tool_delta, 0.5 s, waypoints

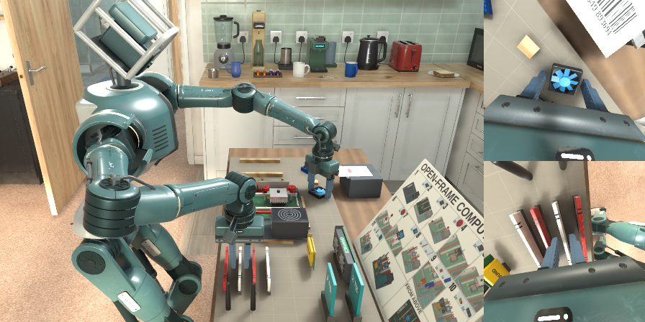R -6 629 766, 0 100 0, -100 0 2, 20. L 260 653 1164, 0 100 0, 58 0 -82, 68. Base. Camera 683, 0 42 91, 100 0 0

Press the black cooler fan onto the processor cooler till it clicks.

R500500500500501500482 L500500500500500501462
